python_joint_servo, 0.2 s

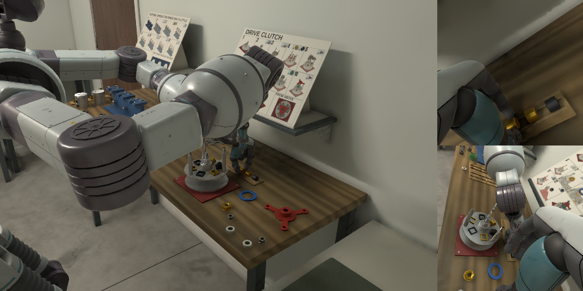R joints 3 93 26 110 119 -68 -43, 559 -453 277, 0 0 -100, 49 87 0, 54, tips 22 21 153, 34 95 155, 9 95 154. L joints 107 1 -106 82 46 -75 97, 752 -241 27, 5 1 -100, -100 -6 -5, 9, tips 21 -37 153, 23 -79 154, 9 -55 93. Torso joints 491. Base. Camera -63 -1185 702, 54 73 -42, 80 -60 0
right.servo_j([0.058, 1.620, 0.458, 1.917, 2.084, -1.189, -0.745])
right.gripper.move(0.054)
right.move_thumb(0.022, 0.021, 0.153)
right.move_index(0.034, 0.095, 0.155)
right.move_middle(0.009, 0.095, 0.154)
left.servo_j([1.870, 0.015, -1.850, 1.434, 0.809, -1.310, 1.692])
left.gripper.move(0.009)
left.move_thumb(0.021, -0.037, 0.153)
left.move_index(0.023, -0.079, 0.154)
left.move_middle(0.009, -0.055, 0.093)
torso.move(0.491)
base.move(0.000, 0.000, 0.000)

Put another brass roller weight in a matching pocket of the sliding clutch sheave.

right.gripper.move(0.055)
right.move_index(0.033, 0.095, 0.155)
right.move_middle(0.008, 0.095, 0.154)
left.servo_j([1.871, 0.016, -1.849, 1.436, 0.808, -1.312, 1.693])
left.gripper.move(0.003)
left.move_thumb(0.021, -0.041, 0.153)
left.move_index(0.023, -0.076, 0.154)
